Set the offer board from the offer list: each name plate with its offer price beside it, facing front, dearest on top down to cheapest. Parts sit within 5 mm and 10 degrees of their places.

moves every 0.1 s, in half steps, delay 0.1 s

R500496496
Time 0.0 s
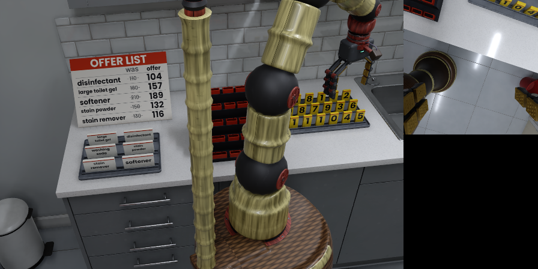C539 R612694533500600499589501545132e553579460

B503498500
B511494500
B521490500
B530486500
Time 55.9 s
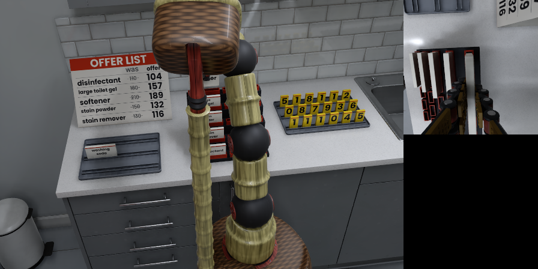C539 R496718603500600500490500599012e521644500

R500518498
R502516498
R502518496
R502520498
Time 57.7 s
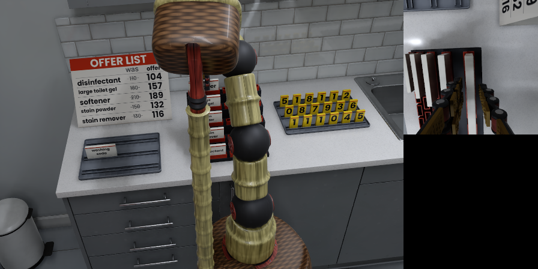C539 R496727603500600500489500599027e520644501

R502464498
R504442496
R517432488
R544434474
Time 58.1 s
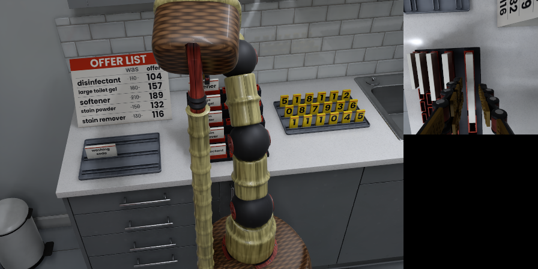C539 R496719603500600500489500599027e521644500

R569458462
R586496454
R584536454
R575560461
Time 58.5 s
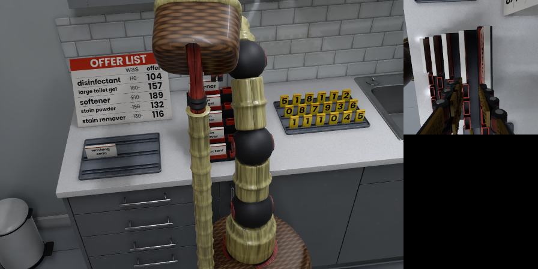C539 R511714594499600500489499599027e525640491

R559570469
R548568474
R536558477
R528546481500500498500
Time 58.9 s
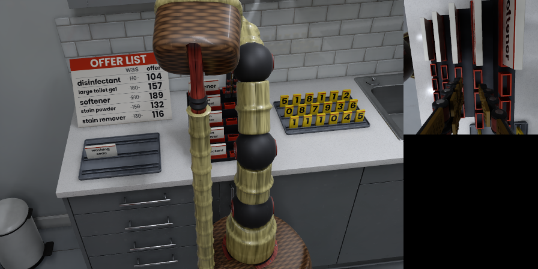C539 R523729588499600500489500599027e529639485

R521530486
R513518491
R507508493
R502502496
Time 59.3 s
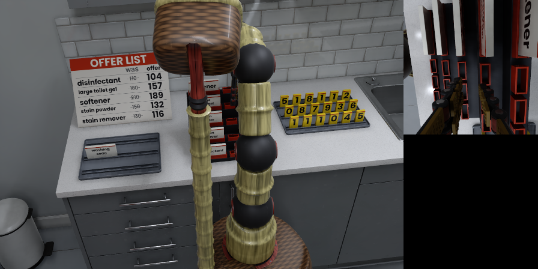C539 R527735586499600500489500599027e530639484

hold
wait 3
R500496496
hold
hold
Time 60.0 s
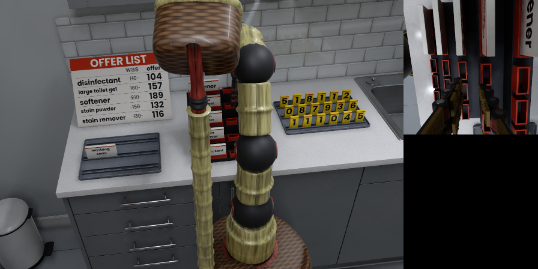C539 R527735586500600500489500599027e530639484

hold
B500498500
B498493500
B495486500
B491478500
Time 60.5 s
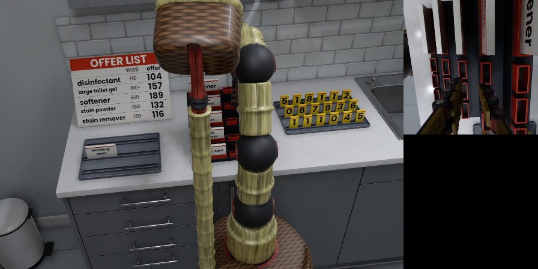C539 R528735586500600500489500599027e531639485

B489471500
B486465500
B484459500
B482454500
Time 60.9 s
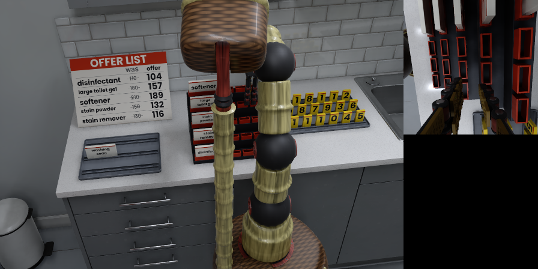C539 R542735587500600500489500599027e544639486

B481450500
B480447499
B479445499
B479444500
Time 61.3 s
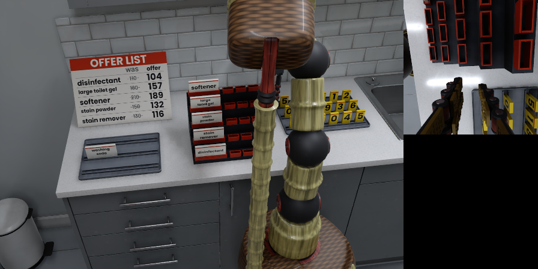C539 R565735590500600500489500599027e566639488

B479445500
B480447500
B481449500
B482453500
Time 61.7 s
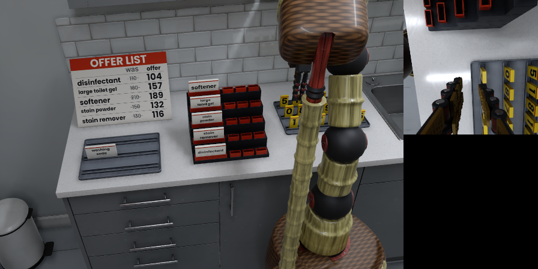C539 R590735593500600500489500599027e590639491

B483458500
B486463499
B488469499
B491476500
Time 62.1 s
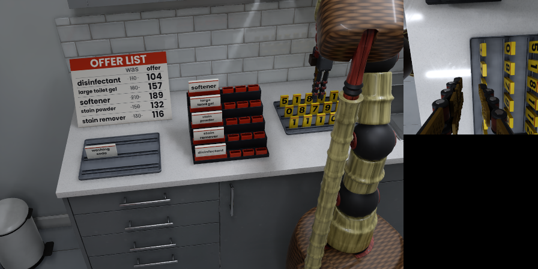C539 R609735594499600500489500599027e610639493

B494484500
B497492500
hold
hold
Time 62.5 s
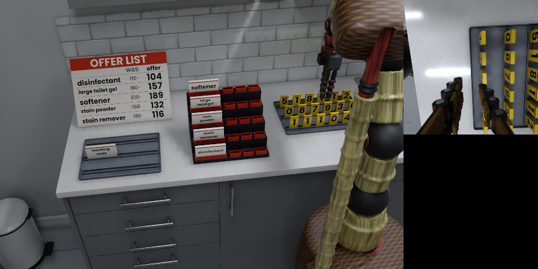C539 R615735595499600500489500599027e618639494

hold
hold
R504486500
R505476506
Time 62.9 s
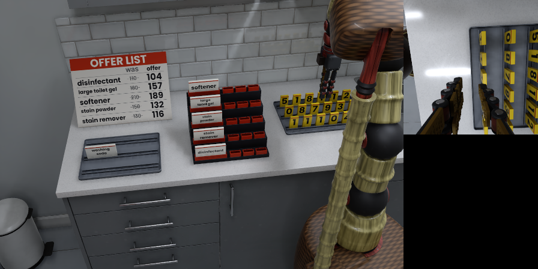C539 R615735595500600500490500599027e618639494

R513476527
R523492548
R525536552
R522578540
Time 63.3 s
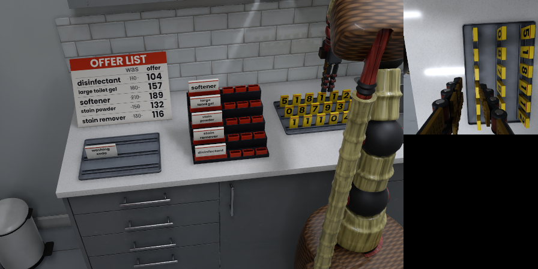C539 R618733602500600500489500599027e618640499

R514594519502498500500
R504586504
R500566496
R497552494
